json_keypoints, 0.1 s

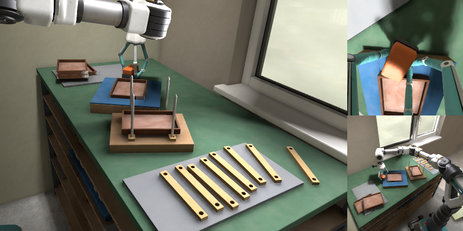R 533 -518 860, -3 4 -100, -54 -84 -2, 36, tips 0 -42 199, 5 15 194, -5 15 194. Base. Camera -722 -491 1290, 88 -16 -44, -14 -99 8
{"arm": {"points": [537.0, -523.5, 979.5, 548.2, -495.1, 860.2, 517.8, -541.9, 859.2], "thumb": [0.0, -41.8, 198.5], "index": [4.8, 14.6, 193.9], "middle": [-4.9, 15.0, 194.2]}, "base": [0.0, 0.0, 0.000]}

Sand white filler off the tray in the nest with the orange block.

{"arm": {"points": [543.4, -522.2, 979.8, 548.1, -498.1, 860.6, 529.7, -534.6, 859.5], "thumb": [0.0, -4.4, 189.6], "index": [-1.0, -0.4, 189.7], "middle": [0.4, -14.9, 186.1]}, "base": [0.1, -0.1, 0.000]}
